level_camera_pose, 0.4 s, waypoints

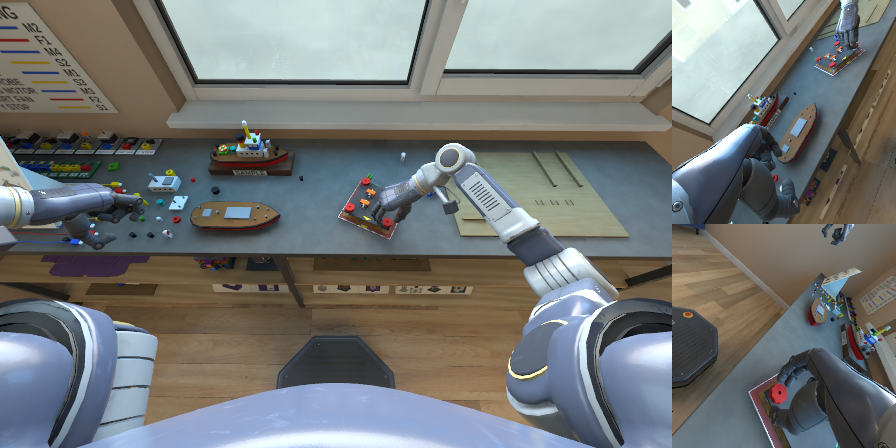R 157 573 380, 0 100 0, -100 0 -6, 34, tips 15 22 124, 24 71 125, 6 72 125, -10 40 66, -22 39 59. L -420 401 242, 1 100 0, -48 0 -88, 21, tips 17 -22 107, 17 -72 108, 6 -43 74, -10 -40 66, -21 -39 60. Base. Head 0 57. Camera 633, 0 84 54, 100 0 0
R539643345500600500400500494034t500500500i500500500m500500500r500500500l500500500 L395600311501600500452500412021t500500500i500500500m500500500r500500500l500500500 B500500500 E500500

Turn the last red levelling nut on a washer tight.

R539643345500600500439500420034r500500499 L395600310501600500452500412021i500501501m500500501l501500500 B500501500 E502499
